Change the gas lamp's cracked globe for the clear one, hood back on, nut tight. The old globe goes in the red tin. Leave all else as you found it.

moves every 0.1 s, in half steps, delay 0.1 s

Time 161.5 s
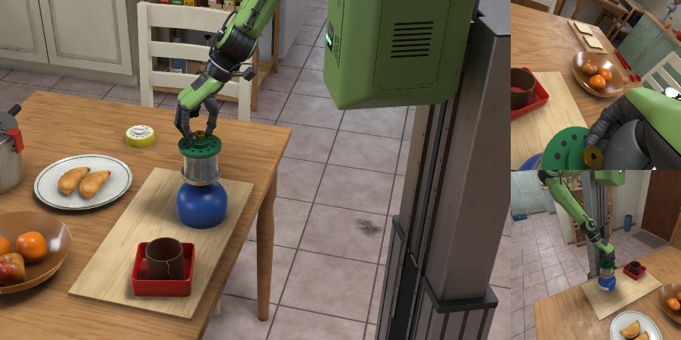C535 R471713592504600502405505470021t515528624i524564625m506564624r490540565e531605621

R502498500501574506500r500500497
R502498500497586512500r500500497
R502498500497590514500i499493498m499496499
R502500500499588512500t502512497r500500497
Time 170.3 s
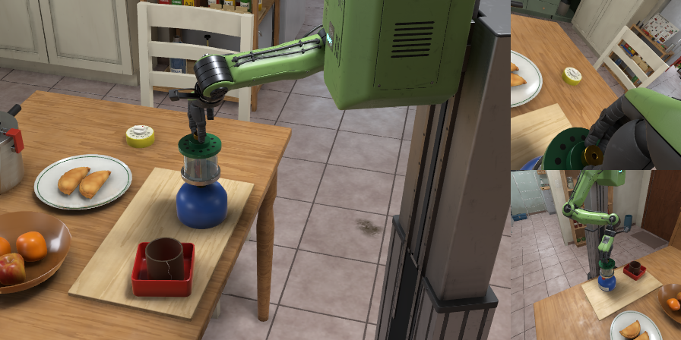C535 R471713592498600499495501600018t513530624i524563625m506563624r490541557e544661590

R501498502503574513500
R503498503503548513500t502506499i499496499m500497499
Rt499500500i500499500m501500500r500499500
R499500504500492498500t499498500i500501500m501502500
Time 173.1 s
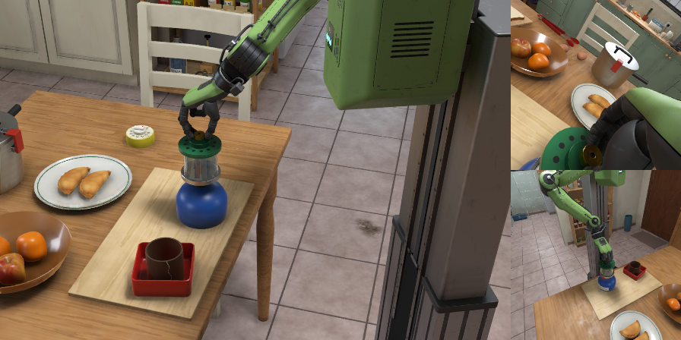C535 R472713593496600500408497539018t514530624i524565625m506562624r490540563e549624617

R497500495504596499500t503509498i499494499m500497500r500500497
R495500495499598494500t503511497i498493498r500500497
R492500498495602495500i499492498m500497499
R494500501492604498500t504512497i499491498m499495499r500501497
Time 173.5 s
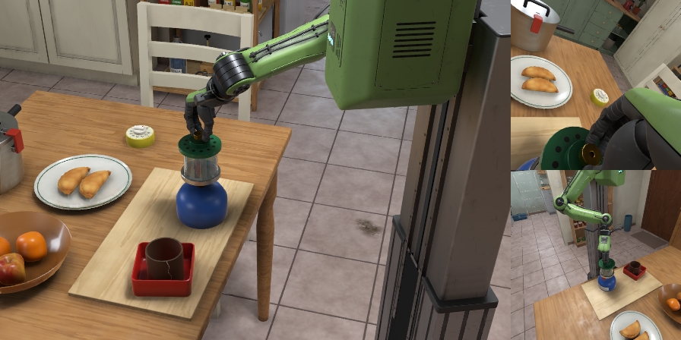C535 R472713593499600501458498591017t513530624i524564625m506561625r490540559e551654597

R496498501495606503500
R498500501498596508500t505513497m500496499
R498500501501574513500r500501499
R499500504503546513500t503507498i499496499m500498499
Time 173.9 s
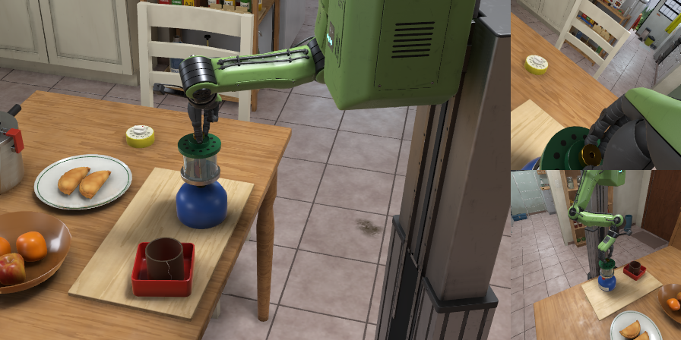C535 R472713592494600500524501597017t513530624i524564625m506560625r490541557e540664586

R499500504502520507500t500499500i500499500m499500500r500500501
Rt500498500i500501500m499502500r500499501
Rt500498500i500503500m500503500
Rt501497500i500504500m500504500
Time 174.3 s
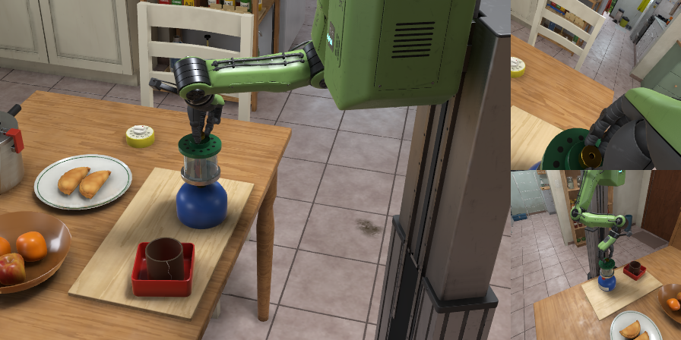C535 R472713592491600502533501595021t512527624i524565626m505562625r490541557e539664585

Rt501495500i500505500m500508500r500500502
R500500502t502495500m501507500r500499505
Rt502498500r500499506
R500500500499488496500r500500506
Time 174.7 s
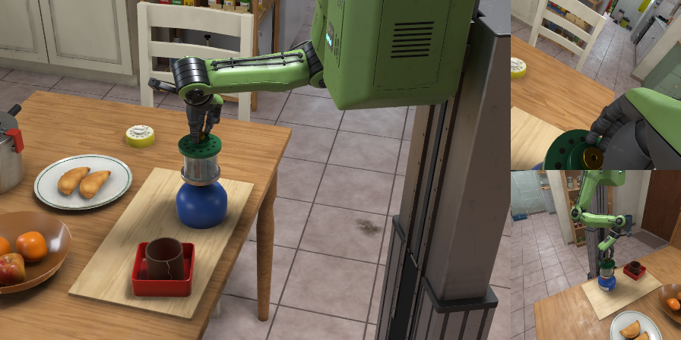C535 R471713593491600502532501595032t514522624i524570626m506570625r490540562e539664585

R496500499497466489500r500500504
R496500501497440485500
R500500500500414490500i499500500
R502500499505398497500
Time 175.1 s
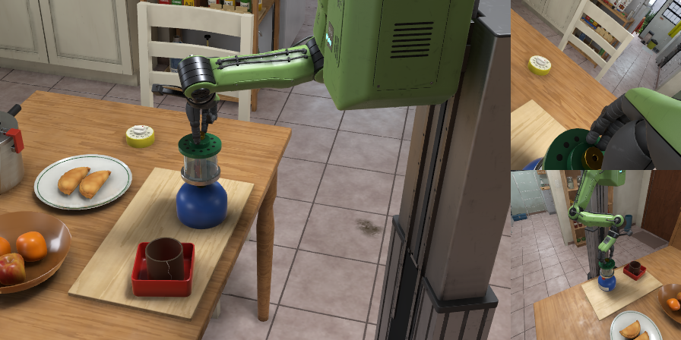C535 R471713593500600500492500600032t515523624i524570626m506570625r490540566e544660591

R502498499506394499500
R502500499507396504500
R500500498502400507500
R500500500497404505500
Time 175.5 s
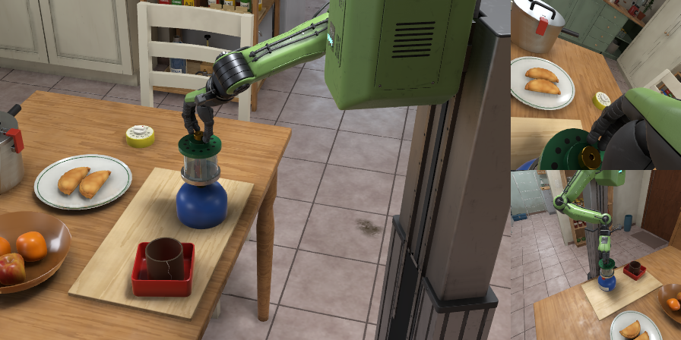C535 R471713593497600504425495566032t515523624i523570626m506570625r490540566e554640608

R500500500493402496500
R497502497497400489500
R495502497501398488500
R497500497504406493500t500501500i500498500
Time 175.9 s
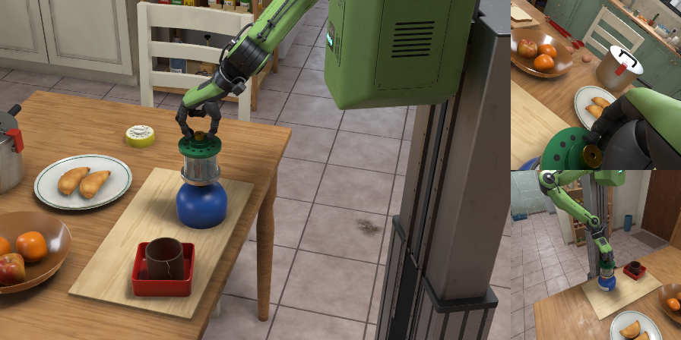C535 R471713593501600501400501498032t515523624i523570626m506570625r490540566e539612621

R500498498502424499500t500506499i500496499m500498500r500500499
R502498499500452502500t500504501i500494500m500496501r500500501
R502498499500480502500t500503500
Rt500503500i500502500m500495500r500500501
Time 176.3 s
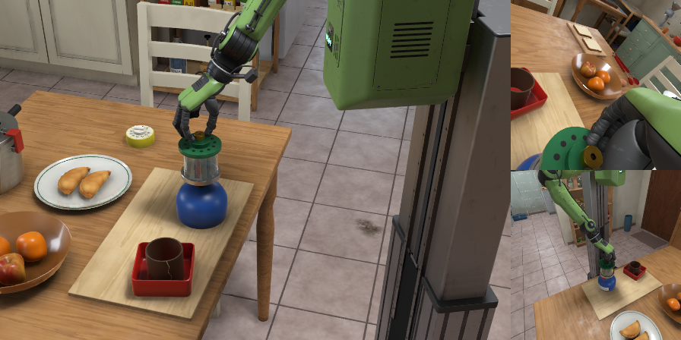C535 R471713593500600502408501460024t515527624i523565626m506567626r490540566e532607621

Rt500501500i500499500m500499500
R498500500499516498500t500505499i500496499m500498499r500500499
R498500500499538496500t501509498i500493499m500497499r500500497
R500500500498564500500t501510497m500496498
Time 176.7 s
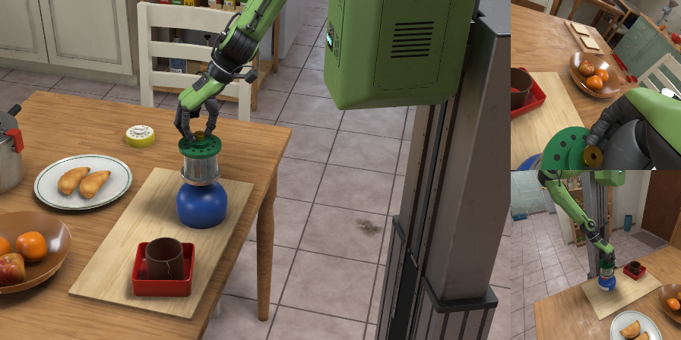C535 R471713593502600502404503472021t514528624i524564625m506564625r490540565e533607621

R502500500495586505500t502511498i499494499m500496499r500500497
R504498501495598511500t503512497r500500497
R502498500501600513500t503513497i498493498m500496499r500500497
R500500498504598507500i498492497r500500497
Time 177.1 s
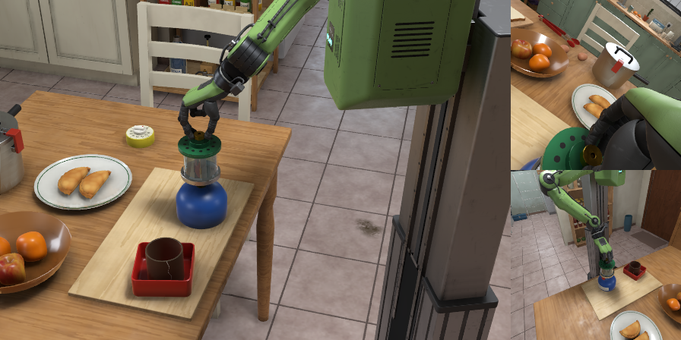C535 R472713593496600500408496539018t514530624i524564626m506562625r490540561e549625616

R497500497505596497500t503513496r500500497
R494500499500598492500
R496500501495602495500r500501497
R497498505494604499500
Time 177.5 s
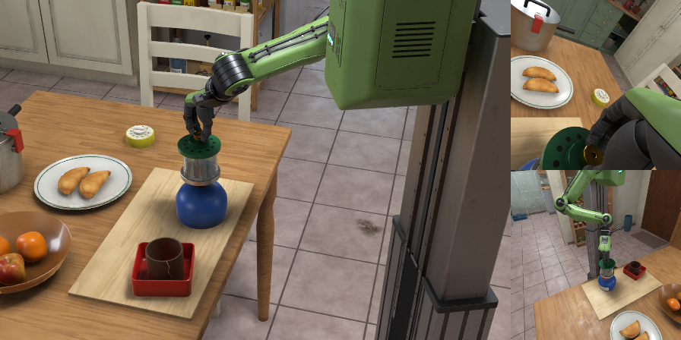C535 R472713592499600501458499591018t514530624i523564625m506563625r490540558e551654597

R497498505496606501500
R499498504499594506500i499492498r500501499
R501500504503574513500
R503500505503546513500t502506499i500496499m500497499
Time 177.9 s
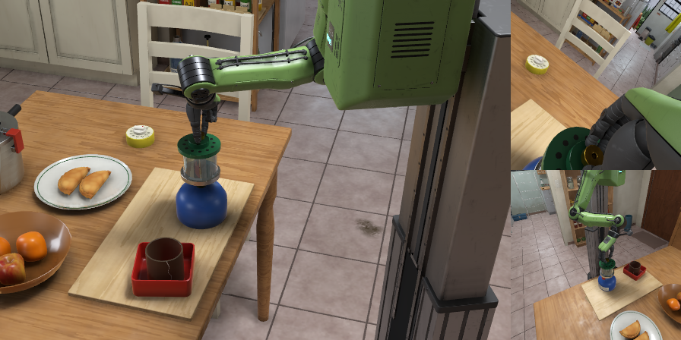C535 R471713592494600500524501597018t514531624i524564625m507564625r490542556e540664586

R503498505502520507500t500499500i499500500m500499500r500499500
R499500506501492496500t500498500i499502500m500501500
R497500505499466487500t500497500i499503500m500503500
R497500503499438485500t500497500i500504500m500504500
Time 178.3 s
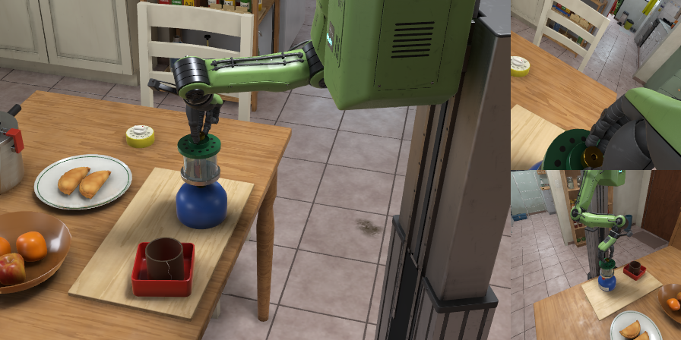C535 R471713592495600500522501598023t514527624i523565625m507565625r490541556e540664586

R500500502500414490500t500497500i500504500m500504500
R502500500505400497500
R504500499506394499500r500500501
R505500497507396504500t501499500m500501500r500500504
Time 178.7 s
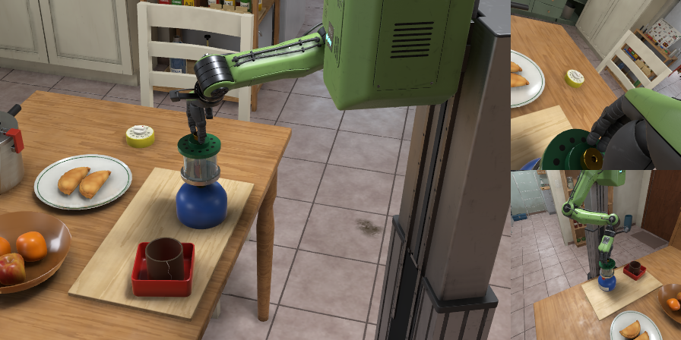C535 R471713593500600502454498589029t514524624i523569625m507569625r490541556e551653598

R502500499502400507500i501501500r500500505
R502500500497404505500m500501500r500499506
R500500500495402497500r500499505
R496502499496400491500r500500504
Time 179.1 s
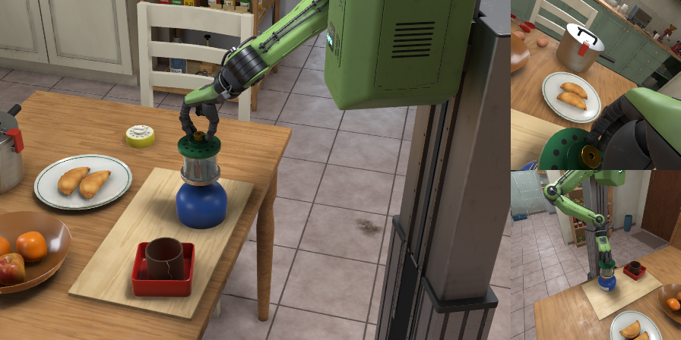C535 R472713593496600501406496535031t514524624i524570625m507570625r490540563e549624617

R496502499501398488500
R499500498504406493500t501502500i500499500m500499500r500500502
R500500498502424499500t501506499i499497499m500497499r500500499
R502498499500450502500t501511498i499495499m500495499r500500497
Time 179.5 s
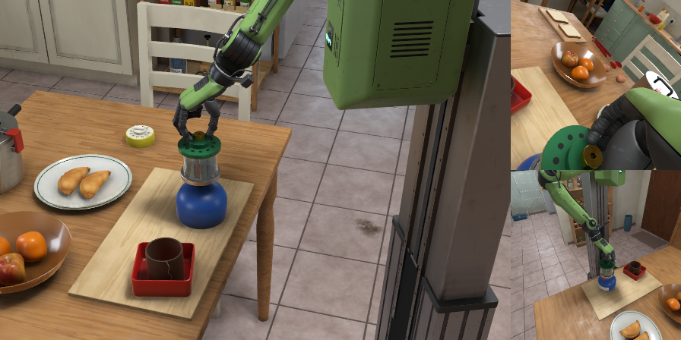C535 R471713593501600502405502468028t515526624i524569625m507569625r490540566e534608621

Rt501512497i499493498m499495498
Rr500500497
Rt501510498i499492499m500497500r500500497
R498500500500516500500i499491498m500497500
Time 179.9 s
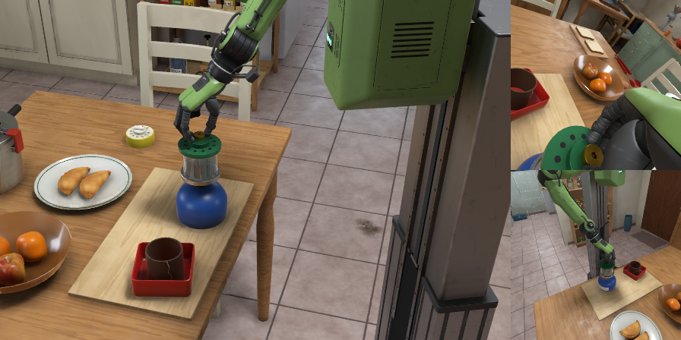C535 R471713593500600502408501460022t515530623i524570625m506565623r490540561e533607621

R498500500500538498500r500500497
R500500500499564498500t501511497i499490498m500497499r500501497
R502500500495586503500t502512497
R504498501496598509500
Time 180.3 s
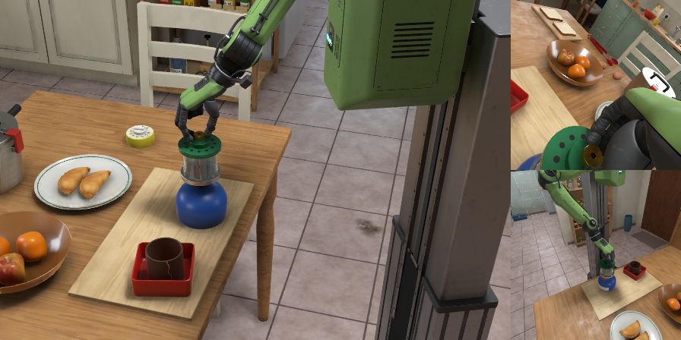C535 R471713593501600500400501503020t513530623i524568626m506562623r490541558e540613621

R504496499499600512500t505512497i499490498r500501498
R501498496504598507500t504511497m500498500
R496500493504598499500t504511497m500498500r500501499
R492500492499598494500r500501499
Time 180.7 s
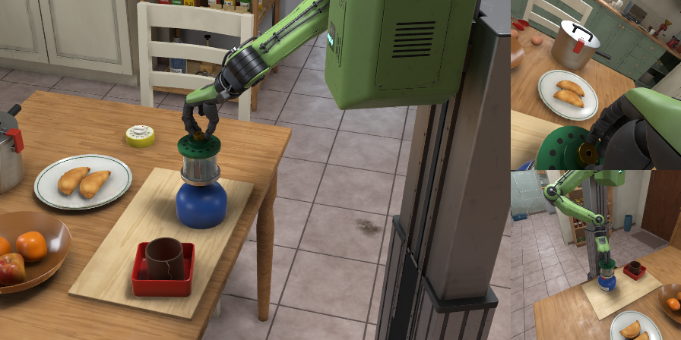C535 R472713593496600503428495569015t512533623i524565625m506560623r490542556e554641607

R491498496493602494500i499493498m500499500
R492498500492604498500
R496500501494606501500
R498500501499594506500
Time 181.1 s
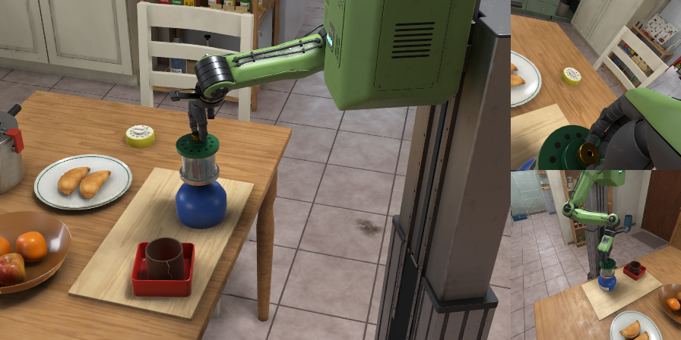C535 R472713592499600499496501600014t511533623i524564625m506559623r490543555e544661590

R498500501501574515500
R500500502503548515500t503505499i499497499
R499500504t501500500i500499500
R497500503499492496500t500498500i500501500m500502500
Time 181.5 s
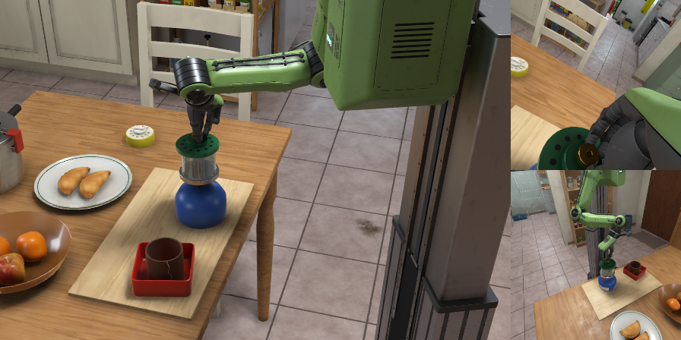C535 R472713592491600502532501595015t510532623i524565625m506559623r490543555e539664585

R495500503499470487500t501498500i500503500m500503500
R493500504499446487500t502497500i500505500m500505500
R493500502500422492500t504496500i500505500m500507501r500499503
R498500501501418494500t506495501m500507502r500498506
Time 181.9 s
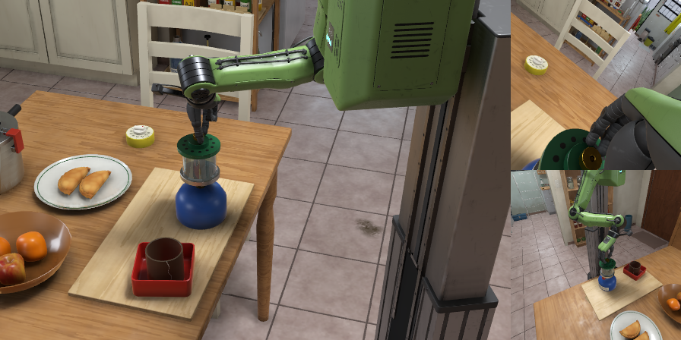C535 R471713593499600500496500600025t510526623i524569625m506564623r490543556e544661590

R502500500503432497500t507496501m500506502r500497507
R500500498502454500500r500498506
Rt501499500r500500505
R499502498500496500500t499500500m500501500
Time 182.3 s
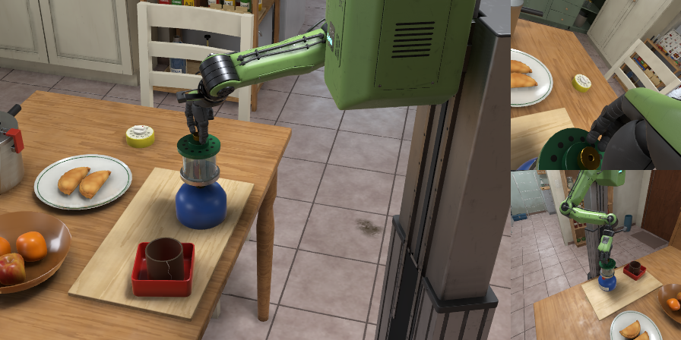C535 R471713593500600501461499592033t516522624i524570625m506570625r490540564e550655596

Ri500501500
R500500500500500500500r500500501
Rt500503500i499499500m500498500
R497498495t501516497i499493499m500493498r500500499
